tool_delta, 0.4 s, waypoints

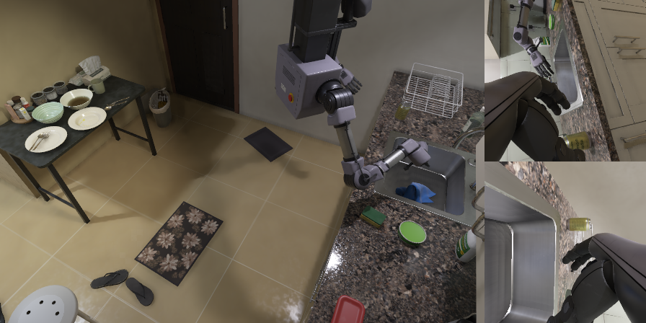R 934 1139 1104, 74 65 13, -11 -7 99, 90, tips 15 -6 125, 25 99 125, 5 99 125, -15 99 122, -38 94 107. L 677 1061 1611, 75 66 6, -9 0 100, 60, tips 15 -9 124, 24 -84 125, 5 -84 125, -14 -85 122, -36 -85 110. Base. Camera 1392, 0 73 69, 100 0 0

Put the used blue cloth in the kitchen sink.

R480520460494501495499t500501500i500499500m500500500r500500500l499503498 L500500500500500500501t500500500i500500500m500500500r500500500l500501500 B500500500
